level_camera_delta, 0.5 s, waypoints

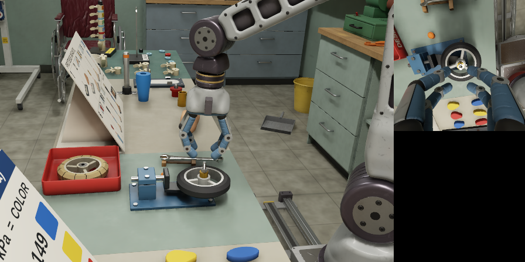R 34 415 868, -2 100 1, 100 2 -1, 29, tips 18 -23 146, 18 23 147, -18 23 146, -18 -23 147. Camera 551, 2 39 92, 100 -4 0

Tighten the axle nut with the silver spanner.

R508484543515379502502t500499500i500501500m500501500r500499500
